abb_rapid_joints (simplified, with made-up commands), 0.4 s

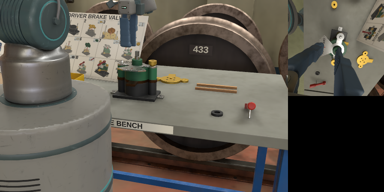R joints 24 20 117 1 44 83, 457 -183 1049, 0 1 -100, 96 -29 0, 36. Torso joints 247. Camera -670 -273 1251, 94 3 -33, 4 -100 1
MoveAbsJ [23.5,19.7,116.6,0.7,43.6,83.1], v10, fine, tool0;
g_MoveTo 36.1;
Set_torso [247.0];

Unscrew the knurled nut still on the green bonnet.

MoveAbsJ [31.3,21.8,109.1,0.0,48.8,113.2], v200, fine, tool0;
